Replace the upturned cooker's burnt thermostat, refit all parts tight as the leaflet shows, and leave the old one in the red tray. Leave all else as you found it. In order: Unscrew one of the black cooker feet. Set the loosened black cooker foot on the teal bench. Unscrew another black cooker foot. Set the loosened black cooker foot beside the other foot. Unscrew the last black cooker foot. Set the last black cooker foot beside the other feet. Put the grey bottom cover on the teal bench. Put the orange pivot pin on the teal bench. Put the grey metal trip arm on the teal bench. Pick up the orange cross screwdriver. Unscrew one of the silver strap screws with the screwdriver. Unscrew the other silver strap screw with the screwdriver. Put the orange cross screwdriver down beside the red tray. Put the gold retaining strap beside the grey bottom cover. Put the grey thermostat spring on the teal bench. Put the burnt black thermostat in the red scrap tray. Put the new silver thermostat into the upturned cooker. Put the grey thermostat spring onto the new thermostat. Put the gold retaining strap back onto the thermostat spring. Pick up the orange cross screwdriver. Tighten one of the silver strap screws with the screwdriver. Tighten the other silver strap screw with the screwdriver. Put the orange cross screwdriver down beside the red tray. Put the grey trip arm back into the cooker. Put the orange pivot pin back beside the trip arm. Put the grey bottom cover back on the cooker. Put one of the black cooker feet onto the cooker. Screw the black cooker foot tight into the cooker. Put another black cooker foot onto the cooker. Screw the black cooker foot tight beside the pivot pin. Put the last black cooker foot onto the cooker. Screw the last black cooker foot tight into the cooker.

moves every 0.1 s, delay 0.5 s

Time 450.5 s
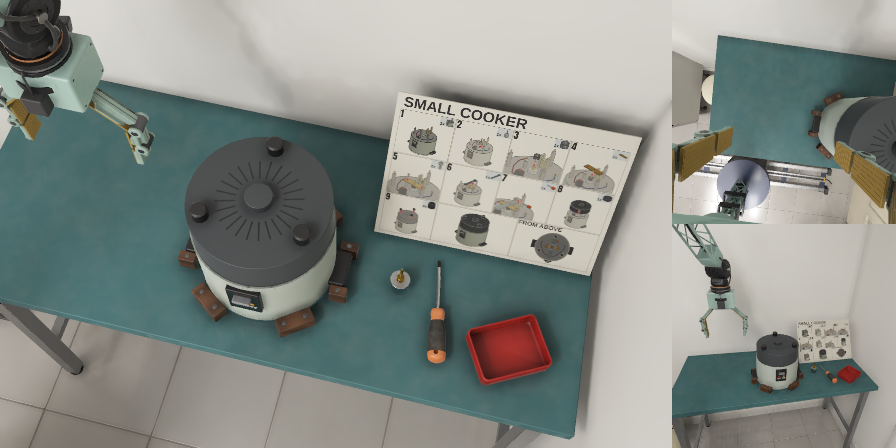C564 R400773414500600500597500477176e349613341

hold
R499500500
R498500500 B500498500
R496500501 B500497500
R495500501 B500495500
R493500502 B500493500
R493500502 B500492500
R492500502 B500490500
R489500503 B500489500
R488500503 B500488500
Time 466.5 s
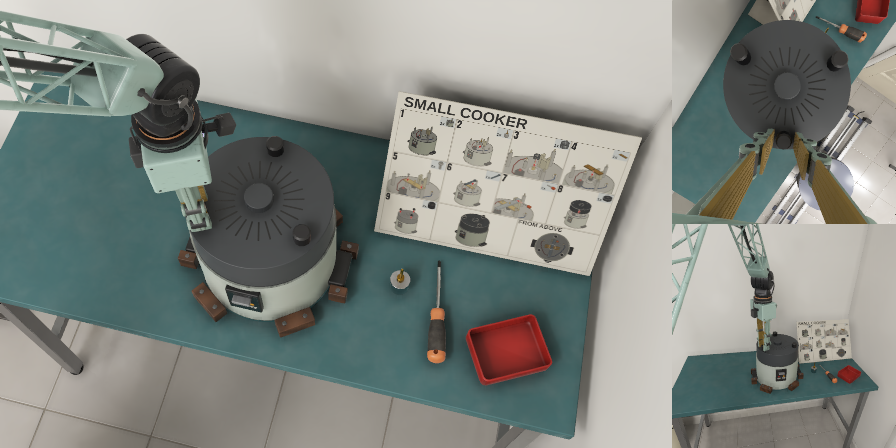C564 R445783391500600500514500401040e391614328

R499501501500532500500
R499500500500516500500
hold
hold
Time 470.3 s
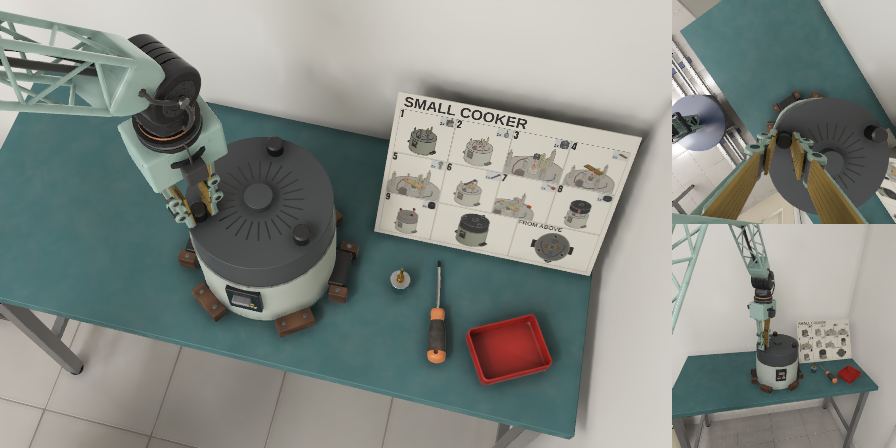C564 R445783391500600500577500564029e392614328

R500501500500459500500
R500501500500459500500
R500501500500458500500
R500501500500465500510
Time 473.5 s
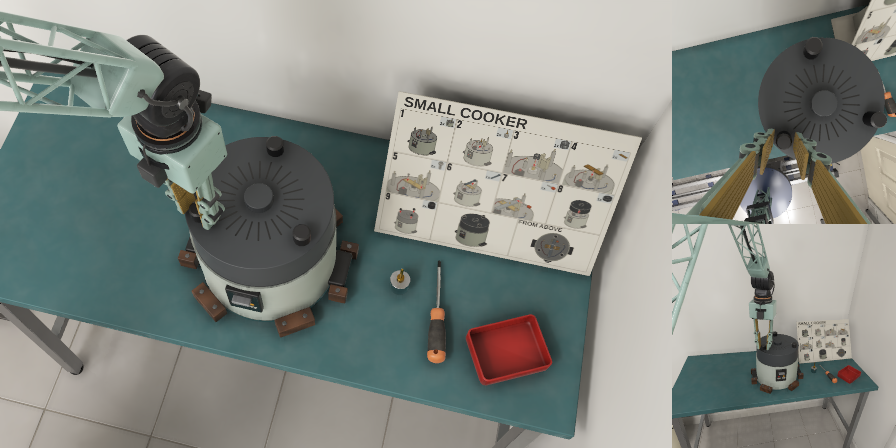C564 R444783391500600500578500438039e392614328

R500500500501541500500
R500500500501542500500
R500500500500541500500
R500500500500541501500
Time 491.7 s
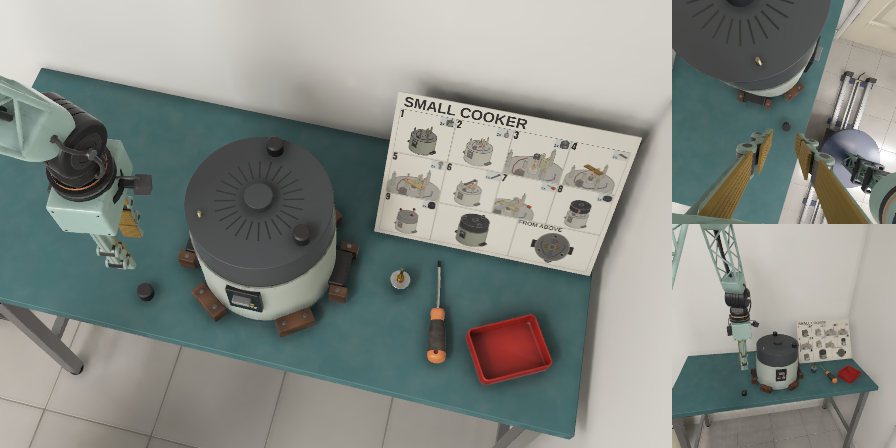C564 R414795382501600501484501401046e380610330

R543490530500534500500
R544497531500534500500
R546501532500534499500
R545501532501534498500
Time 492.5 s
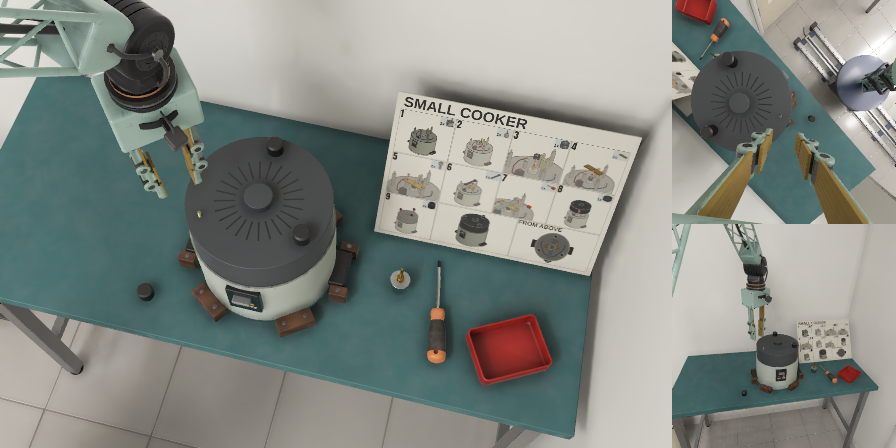C564 R440769399499600500408499460046e385610327

R534515524502523498500
R523520516502512498500
R511514508502505498500
R504505503
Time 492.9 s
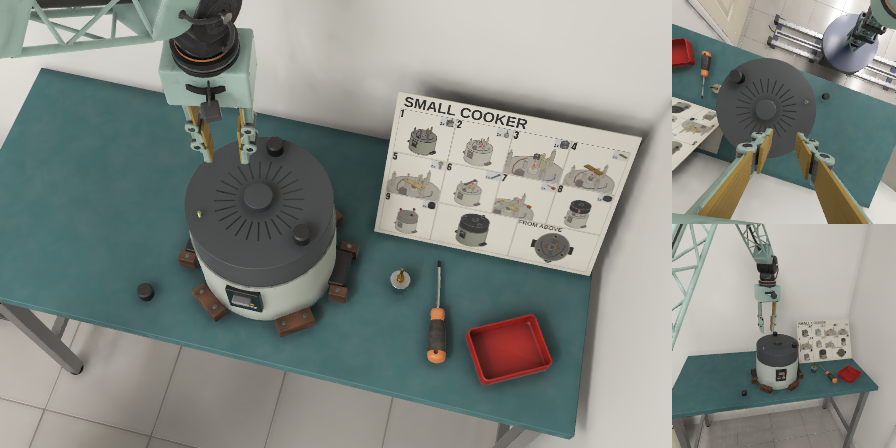C564 R459769413499600499400499509046e397621336

hold
hold
hold
hold
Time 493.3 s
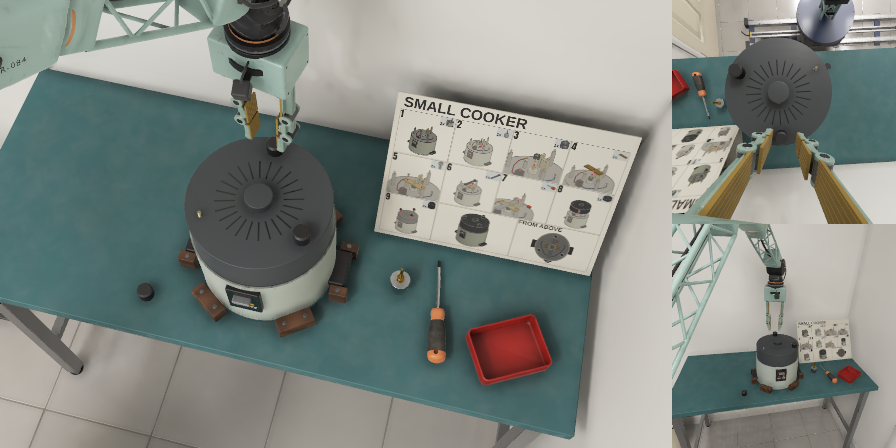C564 R473774422498600499409499542046e407634344

hold
R501504500
R501508500
R501512500
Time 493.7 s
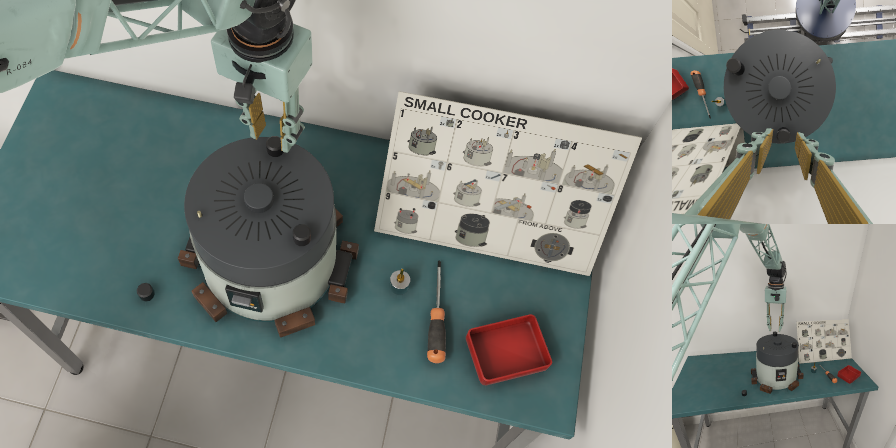C564 R474775423500600500410500543046e407634344

R500513500
R500513500
R500512500
hold
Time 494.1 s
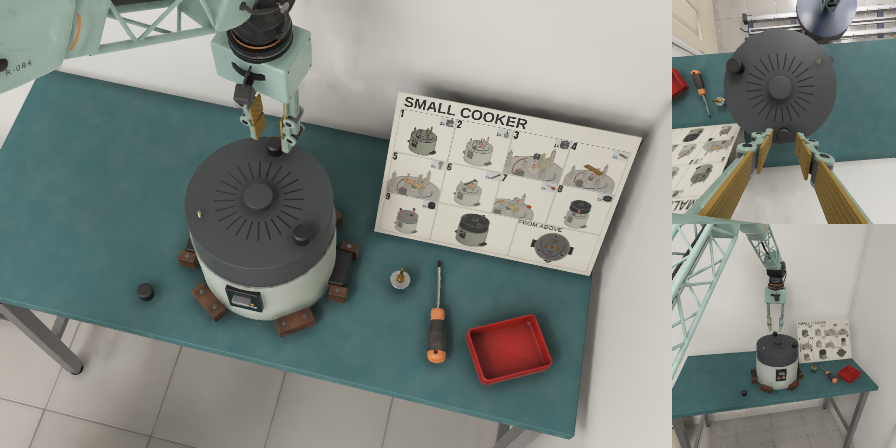C564 R474776423500600501410500543046e407634344

R500502500
hold
R500500500500500500460
R500500500500500500460
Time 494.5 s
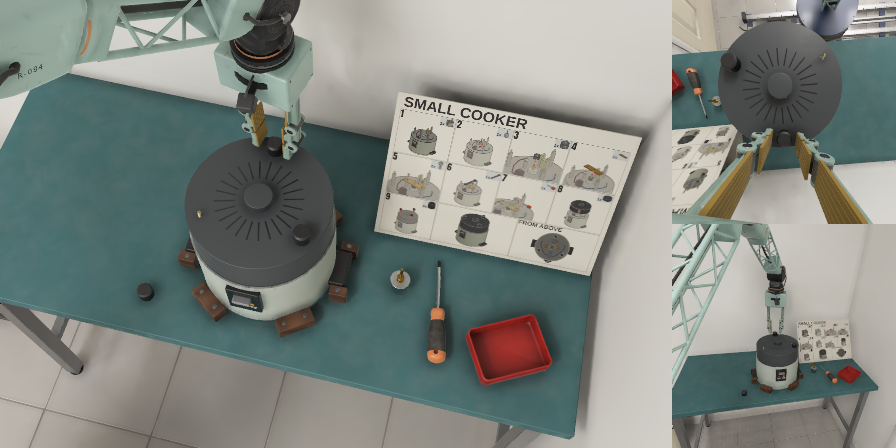C564 R474782423500600500410500543046e408636346

R500500500500500500460
hold
R500500500500500500465
hold
hold
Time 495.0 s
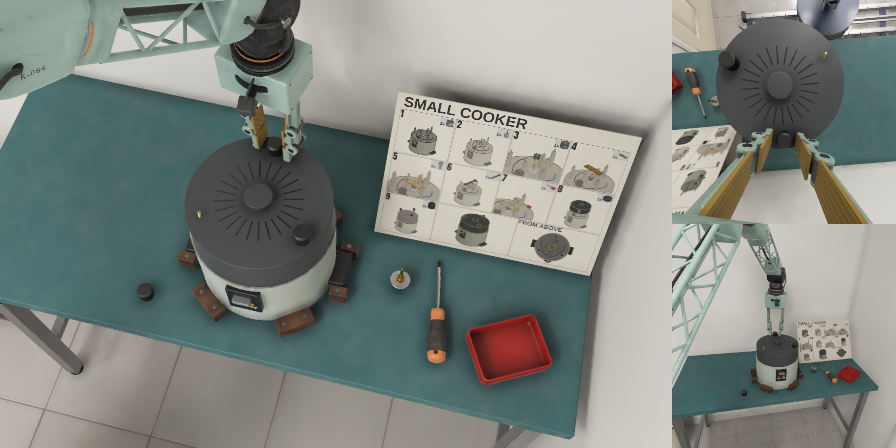C564 R474783423500600501410500543046e409637346

hold
hold
hold
R500500500500483500500
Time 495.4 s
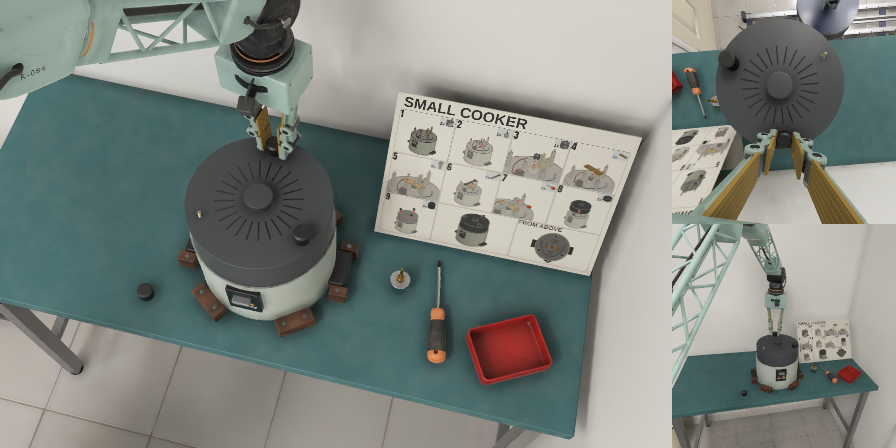C564 R474783423500600501410500543028e409637346

R500500500500466500500
R500500500500459500500
R500500500500459500500
R500500500500459499500
R501500500500460499500
R501500500500460499500
R501500500500459499500
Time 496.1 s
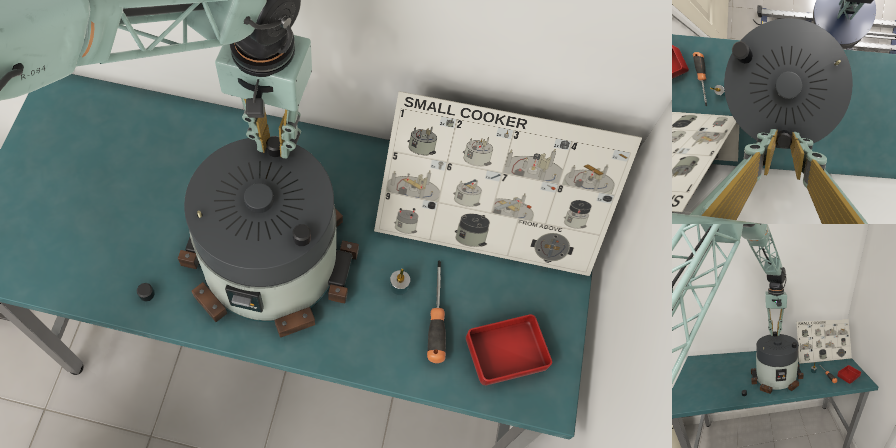C564 R474783423500600501402500520028e409637346

R501500500500459499500
R501500500500459499500
R501500500500459499500
R501500500501459499500
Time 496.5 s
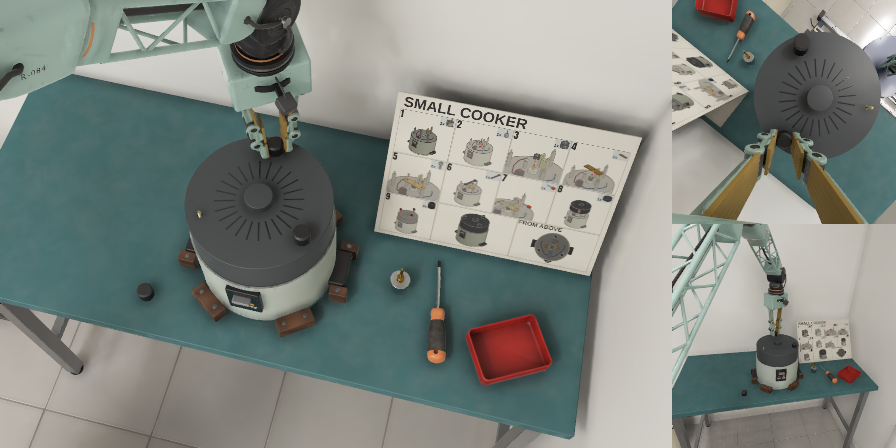C564 R474783423500600500408500461028e409637346

R501500500501460499500
R501500500501460499500
R501500501501459499500
R502500501501459499500
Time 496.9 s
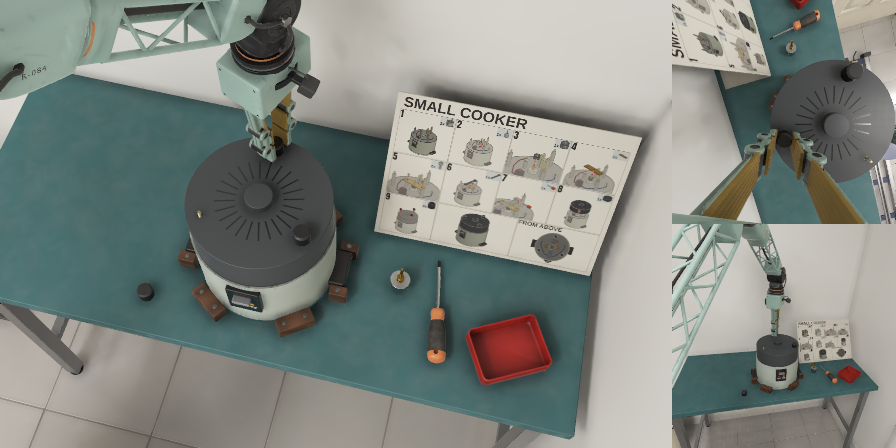C564 R474783423499600500447500415028e409637346

R502500501501460499500
R501500501501460499500
R501500501501459499500
R501500501500459500500
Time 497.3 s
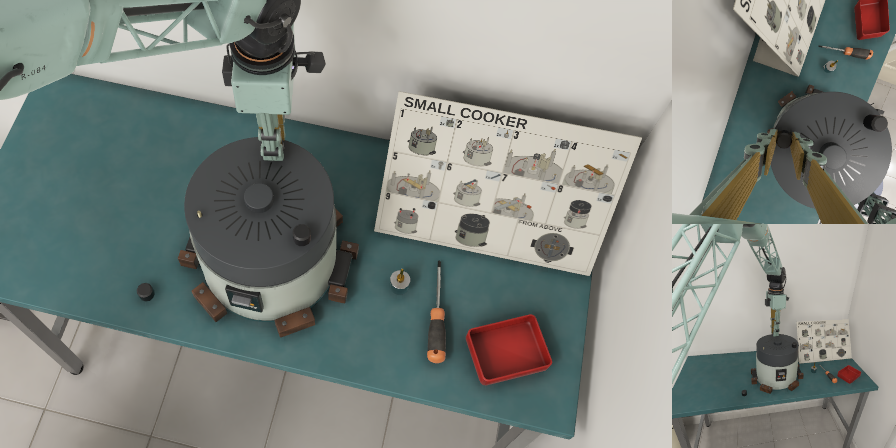C564 R474783423500600500505500400028e409637346

R501500501500459500500
R501500501501459500500
R501500501501460499500
R500500501501460499500
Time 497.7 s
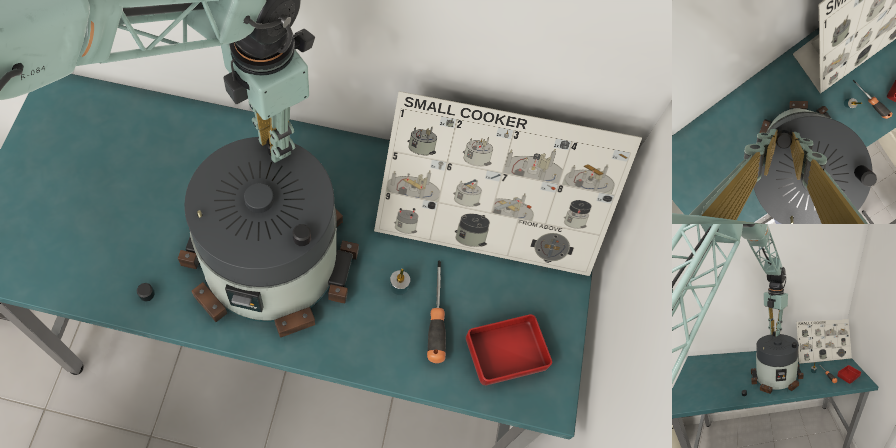C564 R474783423500600500561500421028e408637346

R500500502500459499500
R500500501500459499500
R500500501500460499500
R500500501501460500500
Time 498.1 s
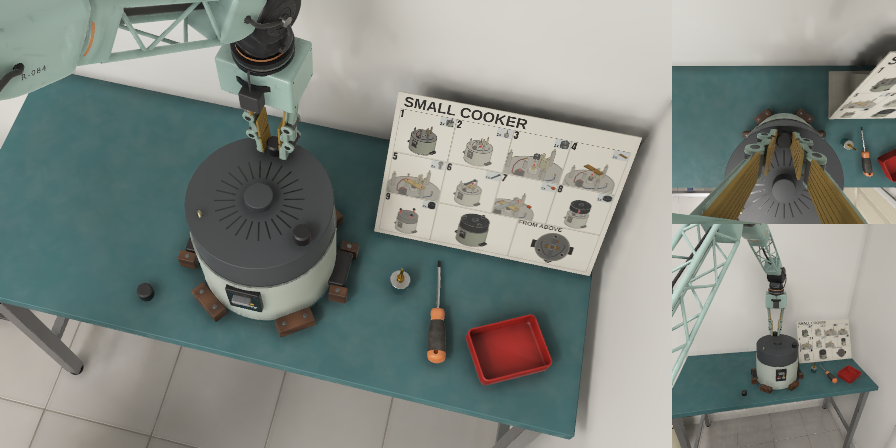C564 R474783423500600500596500471028e409637346

R500500501501459500500
R500501501500459499500
R499501501500459499500
R499501501501459499500
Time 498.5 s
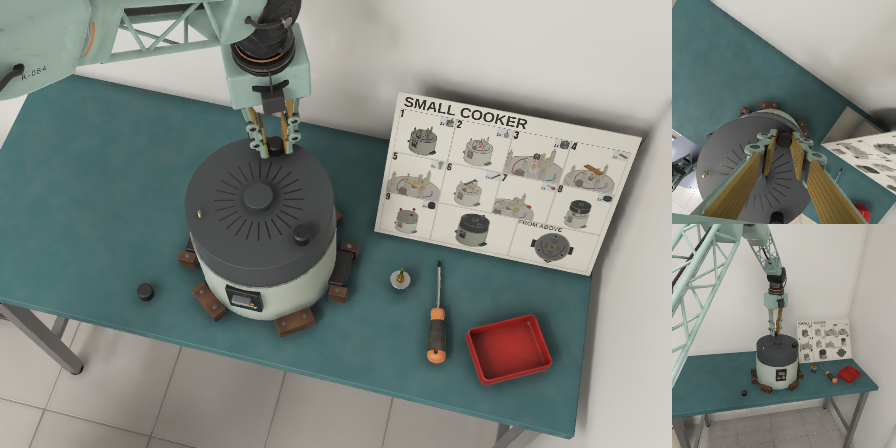C564 R474783423500600500595500531028e409637346

R499501501501459500500
R499501501501460500500
R499501501501460500500
R499501500500459500500
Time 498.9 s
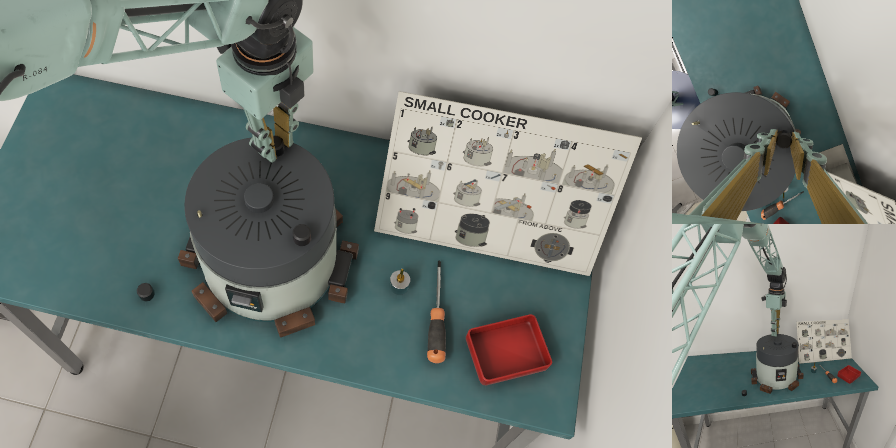C564 R475783423500600500560500580028e409637346

R499501500500459500500
R499501500500465500511
R499501500500480500500
hold
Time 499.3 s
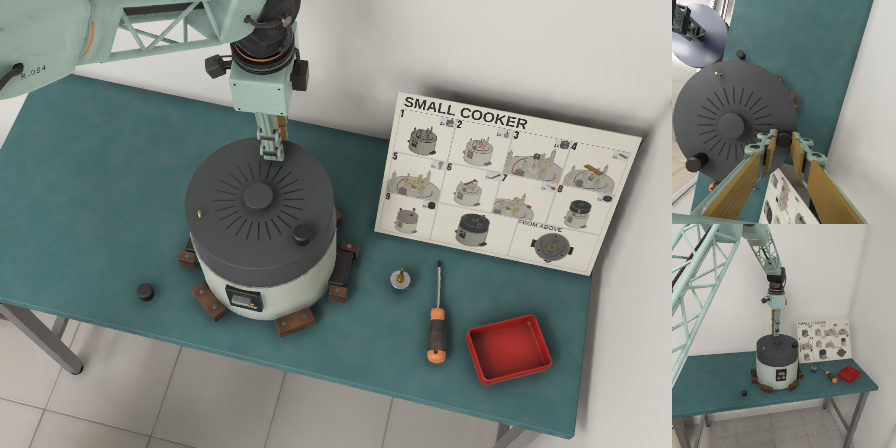C564 R475783423500600500504500600028e409637346

hold
R500500500500505500500
R500499500500521500500
R500500500501535500500
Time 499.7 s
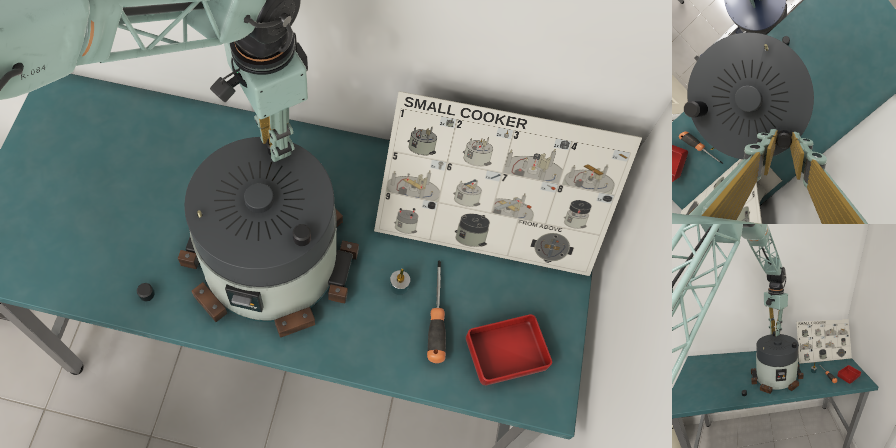C564 R475783423500600500448500586028e408637346

R500500500501541500500
R500500500500542500500
R500499500500541501500
R500500500500541501500
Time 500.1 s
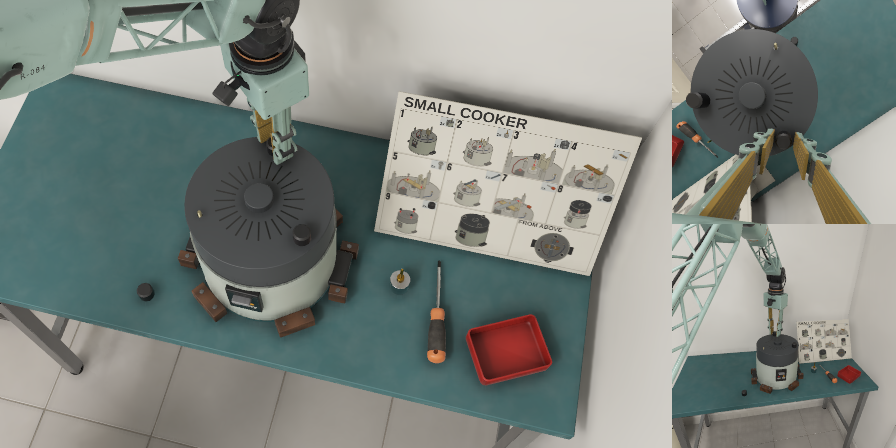C564 R474783423500600500446500584040e408637346

R501500500500541500500
R500500501500541500500
R500500500500541500500
R500500500500541500500
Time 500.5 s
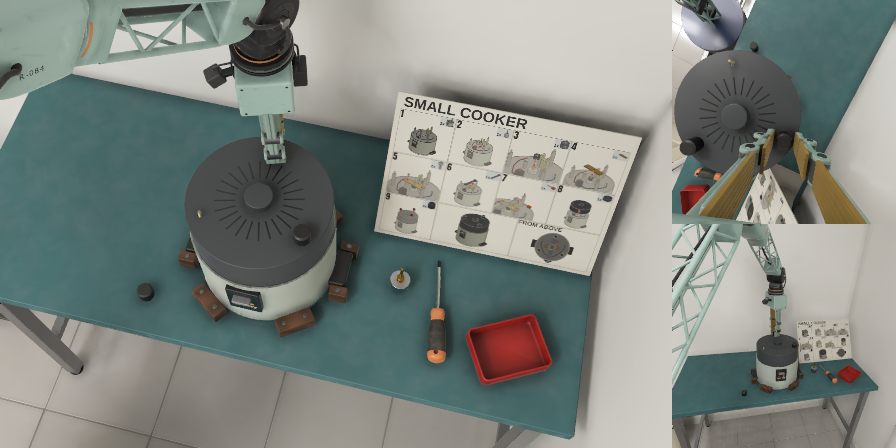C564 R474783423500600501499499600040e408637346

R500501500500541500500
R500500500500541500500
R500500500500541501500
R500500500500541501500
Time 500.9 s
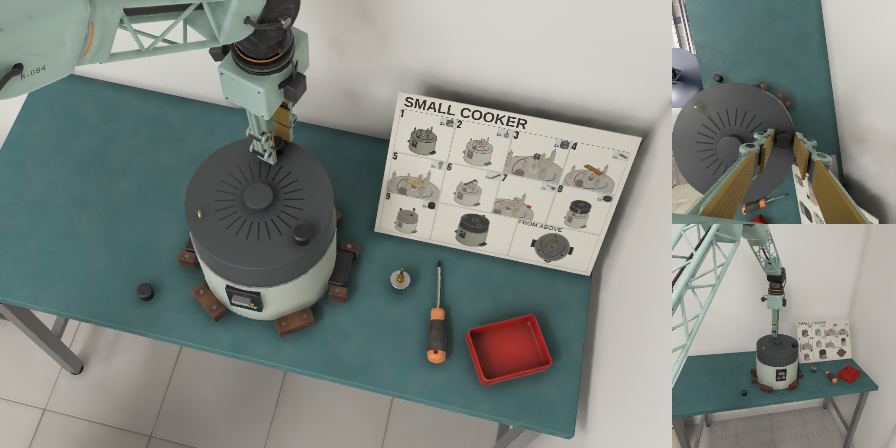C564 R474783423500600501557499582040e408637346

R500500500500541500500
R500500500500541500500
R500500500500541500500
R500500500500541500500
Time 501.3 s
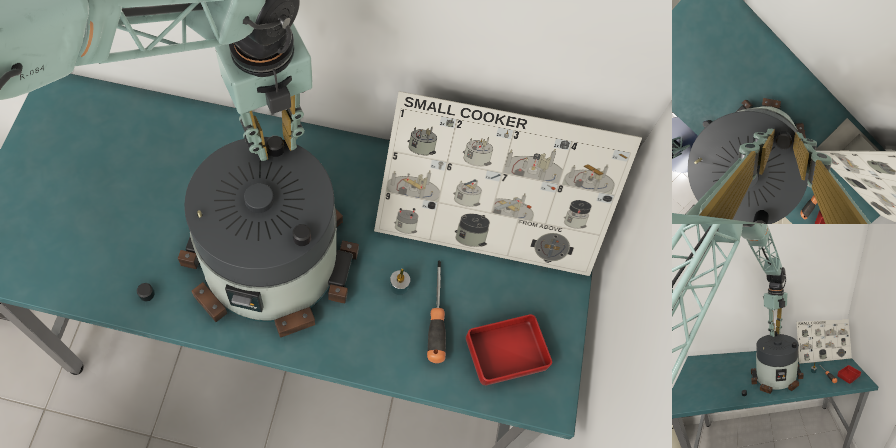C564 R474783423500600501594499534040e408637346

R499500500500541500500
R500500500500541500500
R500500500500541500500
R500500500500541501500
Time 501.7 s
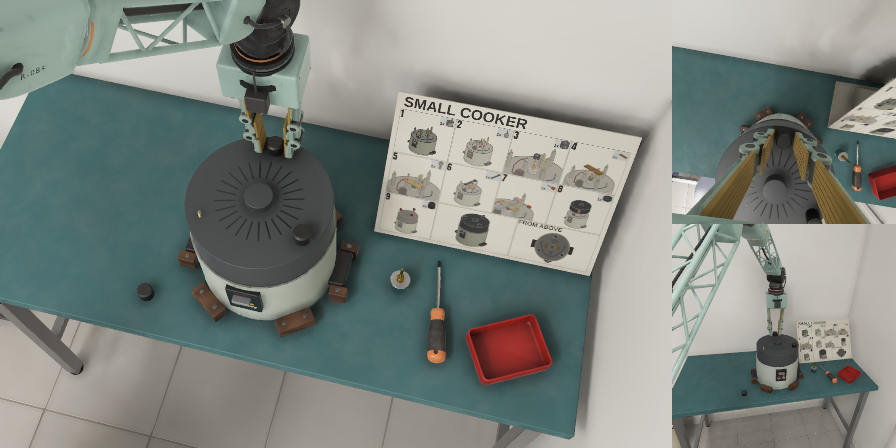C564 R474783423500600501596500473040e409637346

R500500500500541501500
R501500500500541500500
R500500500500541500500
R499500500500541500500
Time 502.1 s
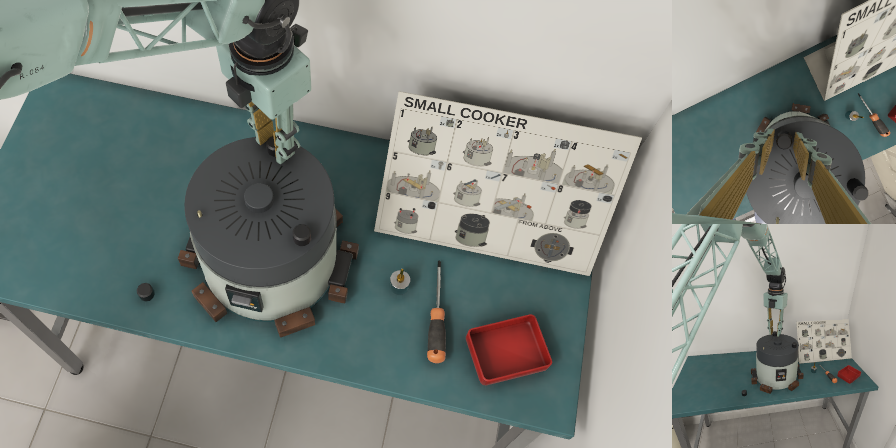C564 R474783423500600500563500422040e408637346

R500500500500541500500
R500500500500541500500
R500500500501541500500
R500500500501532500500
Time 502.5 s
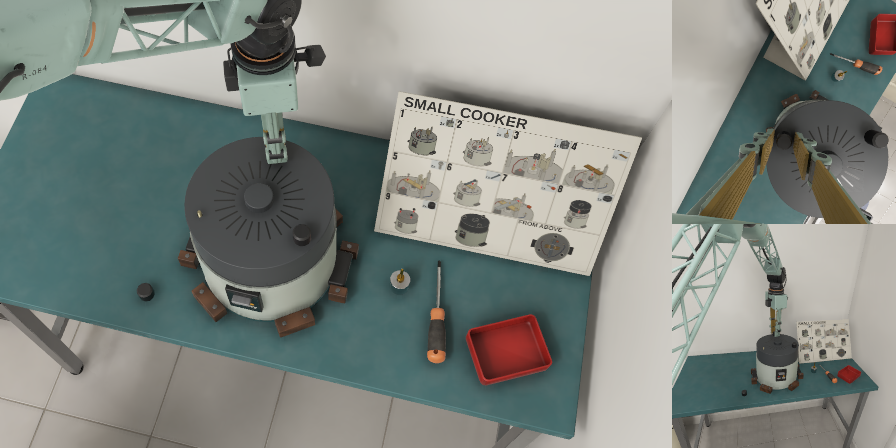C564 R475783423500600500506500400040e409637346

R500500500500516500500
hold
R500500500
R500500500500499500461
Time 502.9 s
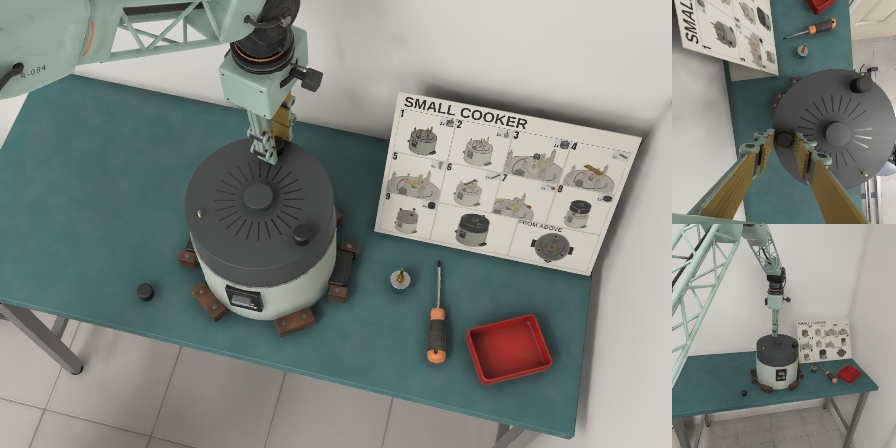C564 R474783423500600500447500415040e409637346

R500500500
hold
hold
hold
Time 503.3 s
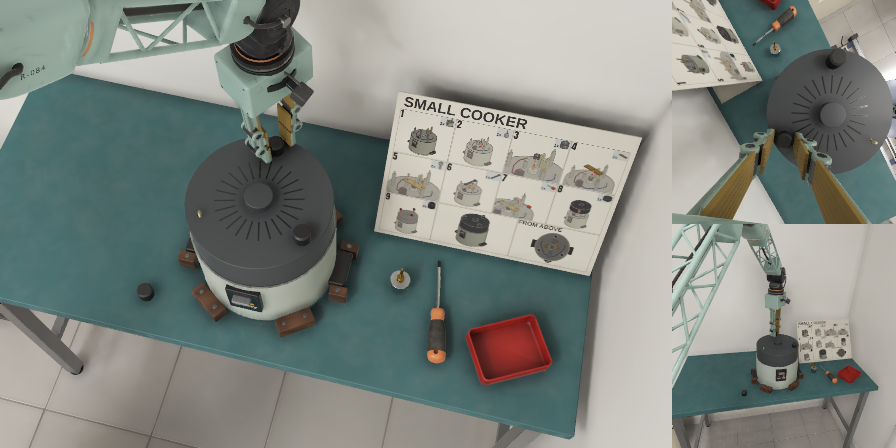C564 R474783423500600500424500435040e408637346

hold
hold
hold
R500499500500483500500
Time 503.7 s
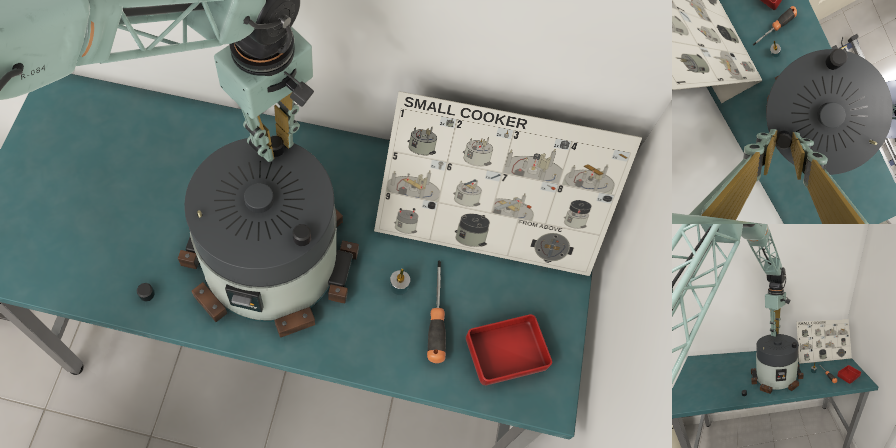C564 R474783423500600500425500434029e408637346

R500499500500466500500
R500499500500459500500
R500499500500459500500
R500499500500459500500
R500499500500458500500
R500500500500459499500
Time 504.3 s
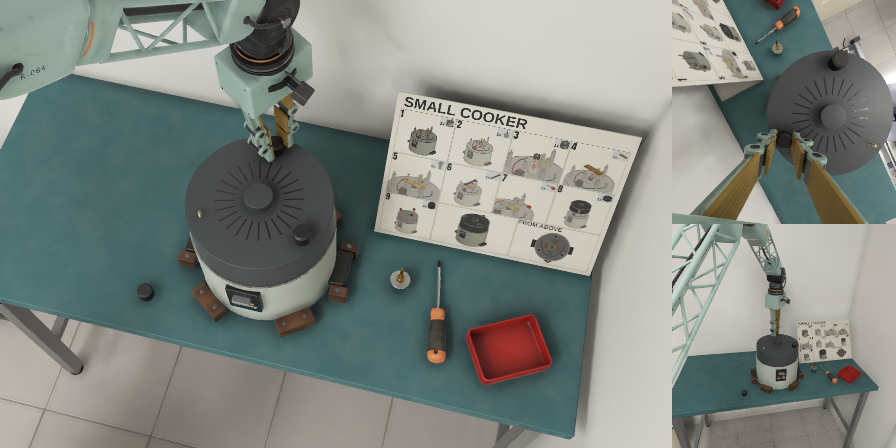C564 R474783423500600500431500427029e408637346

R500500500500459499500
R500500501500459500500
R501500501500459500500
R500500501500459500500
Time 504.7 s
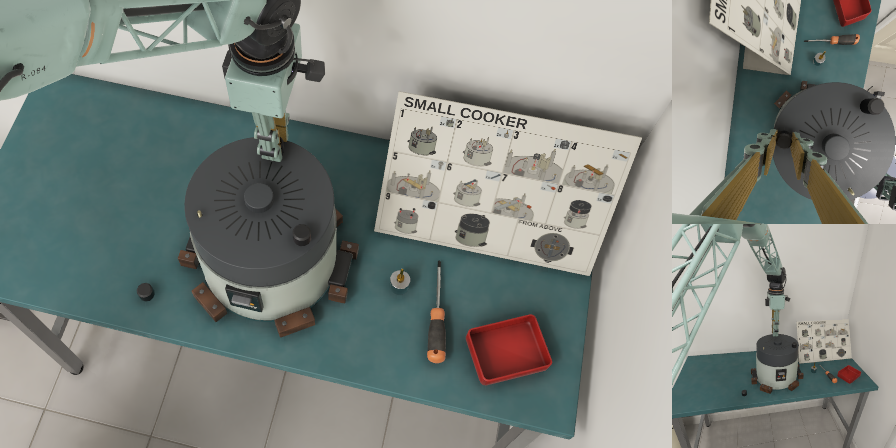C564 R474783423500600500486500401029e409637346

R500500501500459499500
R500500501500458499500
R500500501500458499500
R500500501500459499500
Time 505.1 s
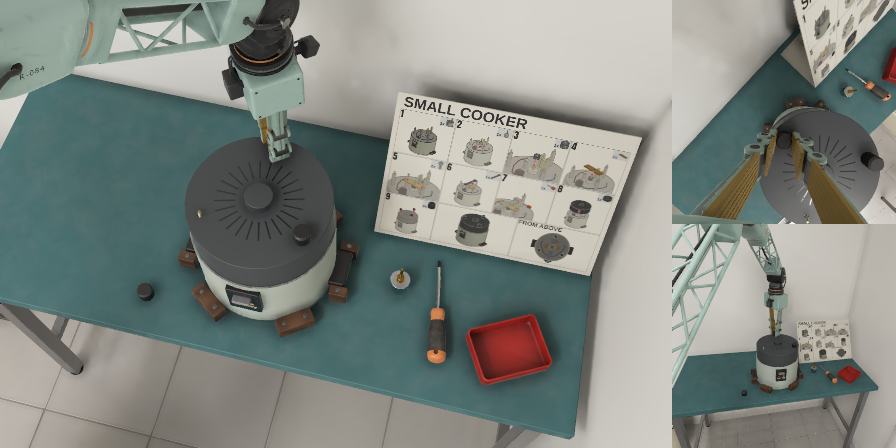C564 R474783423500600500546500411029e409637346

R500500501501459499500
R500500501501459499500
R500500501500459499500
R500500501500459499500
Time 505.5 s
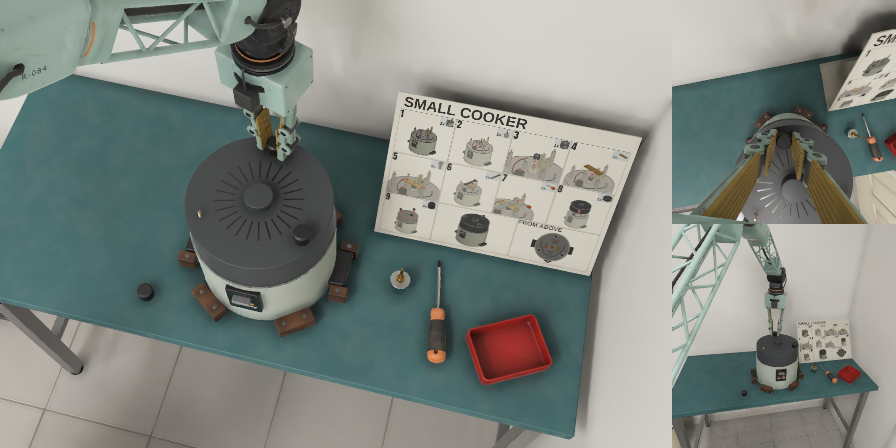C564 R474783423500600500589500455029e409637346

R500500501500459499500
R500500501501459500500
R500500501501458500500
R500500501501459499500
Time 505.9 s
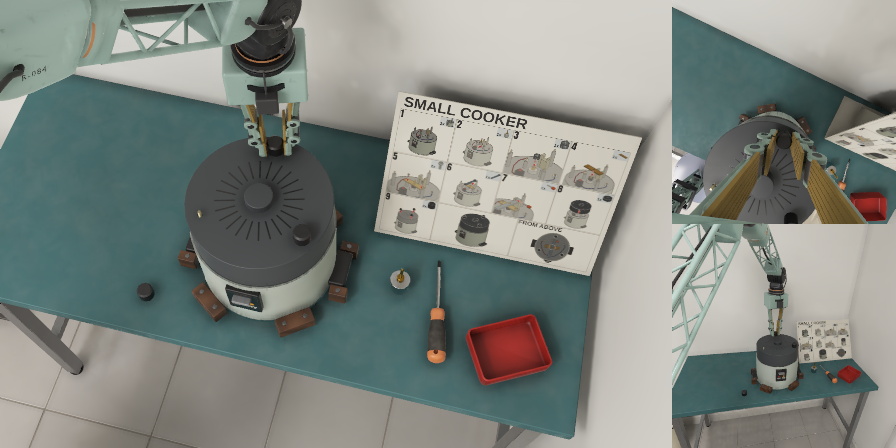C564 R474783423500600501599500514029e409637346

R500500501500459499500
R500500501501459499500
R500500501501458500500
R500500500500458500500
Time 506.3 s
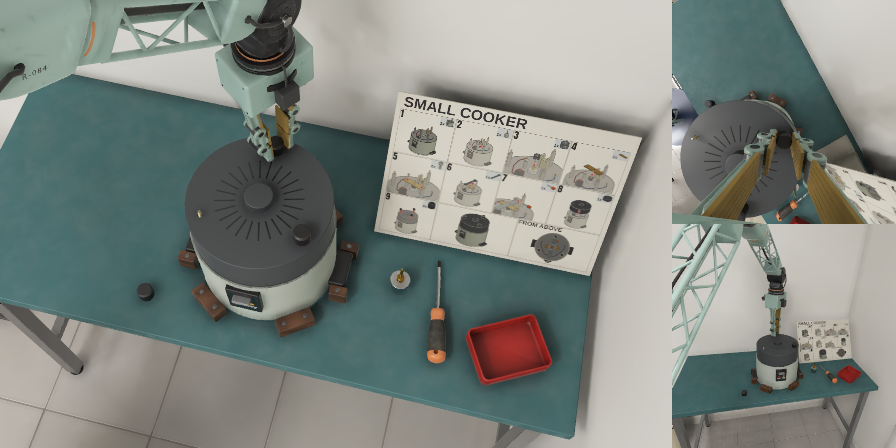C564 R474783423500600500572500569029e409637346

R500500500501459500500
R500500500501459500500
R500500500500465500510
R500500500501481500500
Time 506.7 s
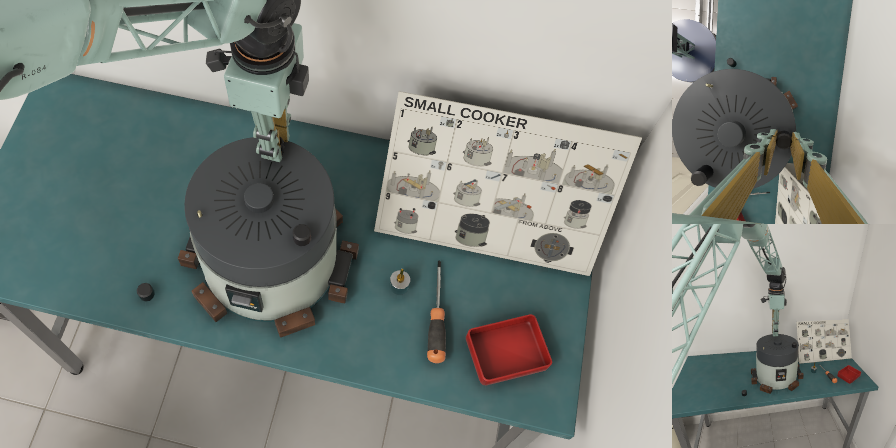C564 R474783423500600500519500598029e409637346

hold
hold
R500500501500507500500
R500500500500523500500
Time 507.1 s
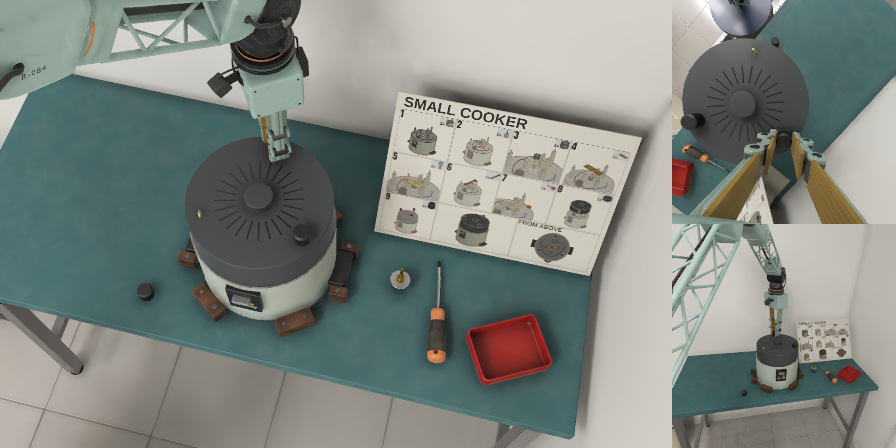C564 R474783423500600500458500591029e409637346

R500500500500536500500
R500500500500541500500
R500500500500541500500
R500500500500541500500
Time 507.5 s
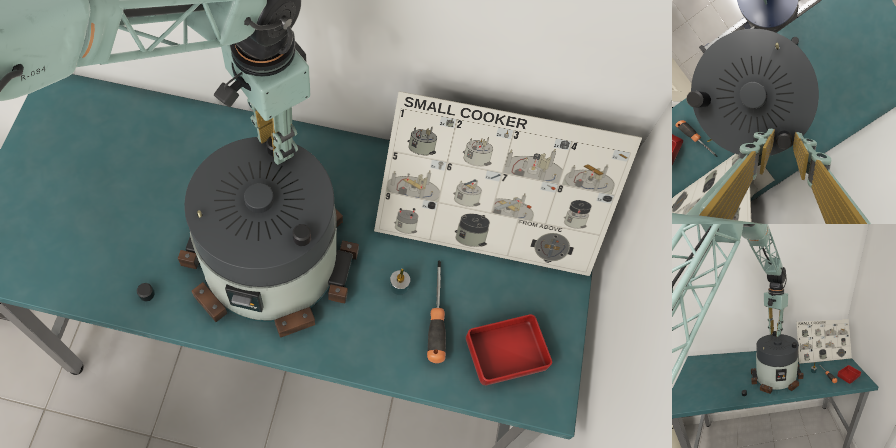C564 R474783423500600501443499582039e409637346

R500500500500542500500
R500500501500541501500
R500500500500541501500
R500500500500541500500
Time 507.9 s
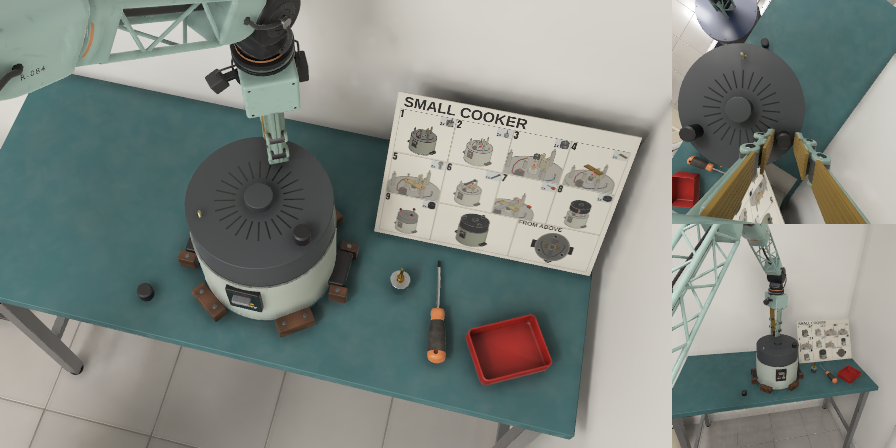C564 R474783423500600501485499599039e409637346

R499500500500541500500
R499500500500541500500
R500500500500541500500
R500500500500541500500
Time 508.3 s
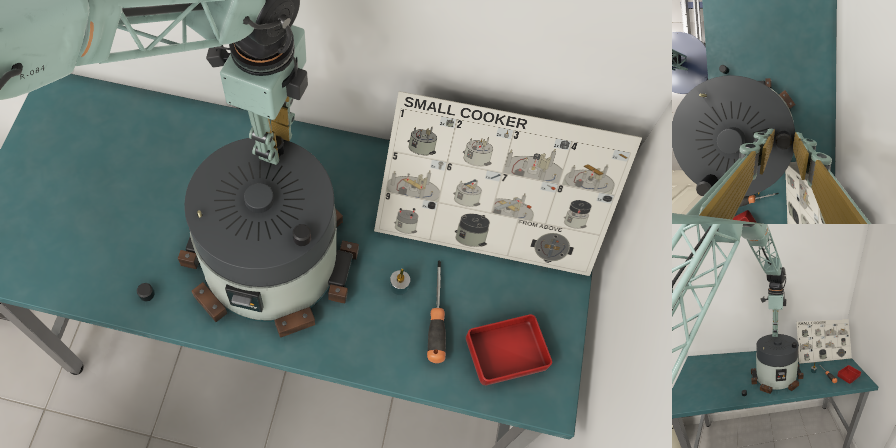C564 R474783423500600501545499589039e409637346

R500500500500541500500
R500500500500541501500
R500500500500541501500
R501500500500541500500
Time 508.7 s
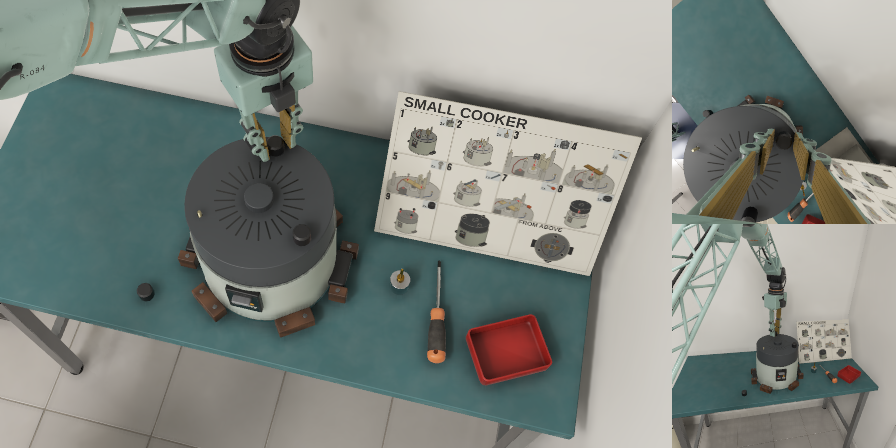C564 R474783423500600501589500546039e408637346

R500500500500541500500
R500500500500541500500
R500500500500541500500
R500500500500541500500
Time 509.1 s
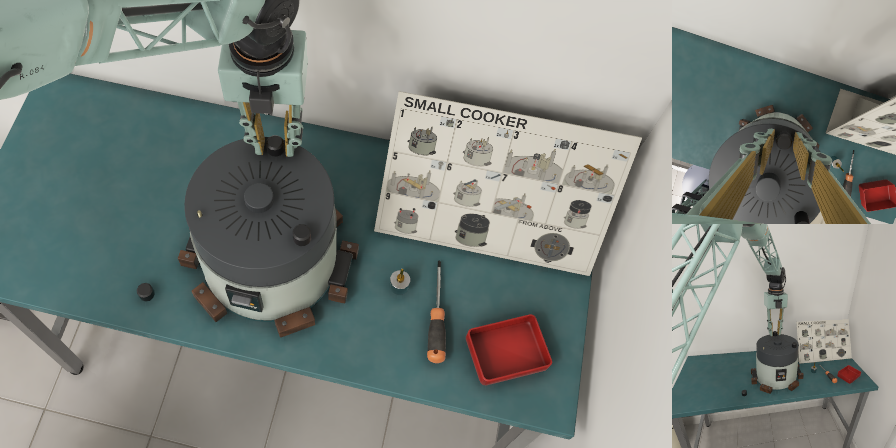C564 R474783423500600500599500487039e408637346

R500500500500541500500
R500500500500541500500
R500500500500541500500
R500500500501541500500
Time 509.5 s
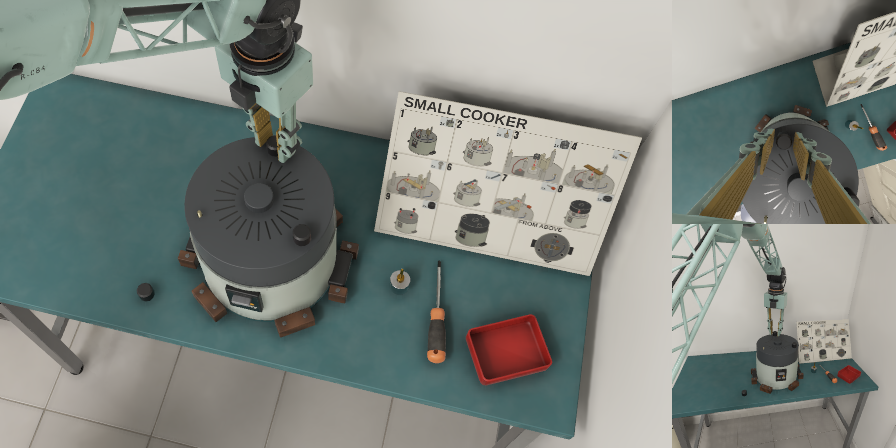C564 R474783423500600500573500432039e409637346

R500500500501541500500
R500500500500541501500
R500500500500541501500
R500500500500541500500
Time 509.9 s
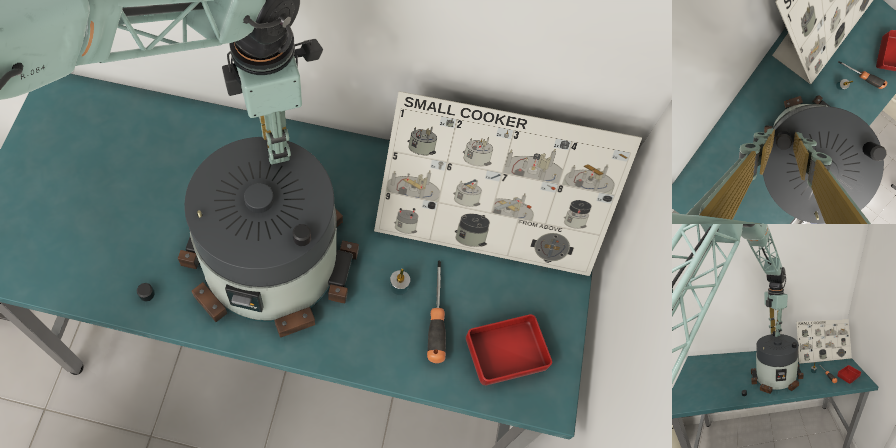C564 R474783423500600500520500402039e408637346

R499500500500531500500
R500500500500514500500
hold
R500500500500499500461
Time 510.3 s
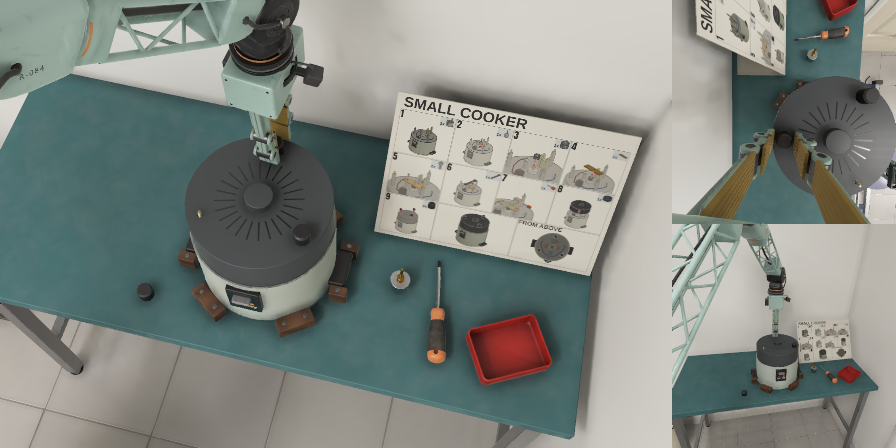C564 R474783423500600501460501409039e409637346

hold
R500500500500500500500
hold
hold
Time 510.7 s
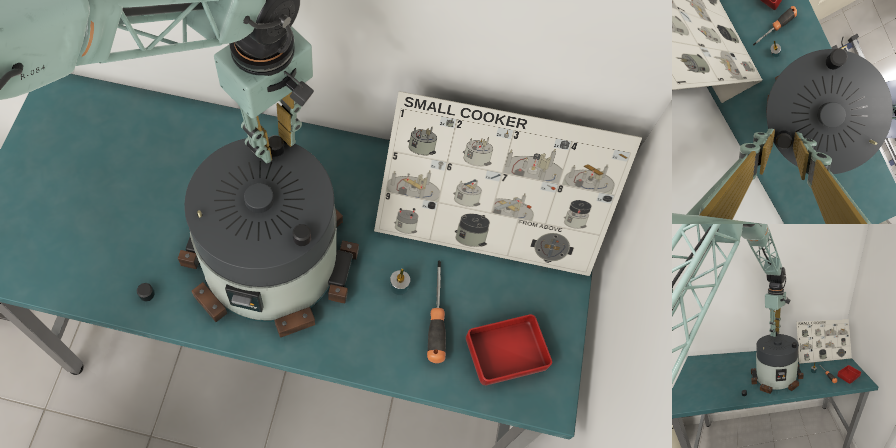C564 R474783423500600500425500434039e408637346

R500500500500489500500
R500500500500473500500
R500500500500462500500
R500500500500459500500
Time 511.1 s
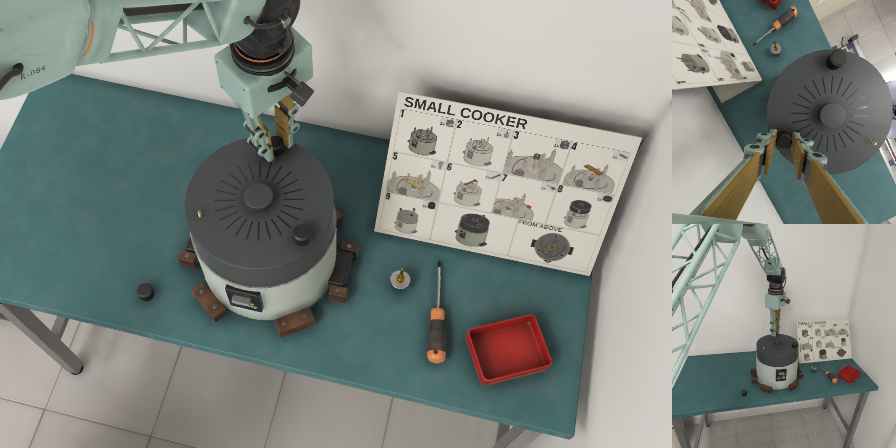C564 R474783423500600500425500434029e409637346

R500500500500459500500
R500500500500459500500
R500500500500459499500
R500500500500458499500
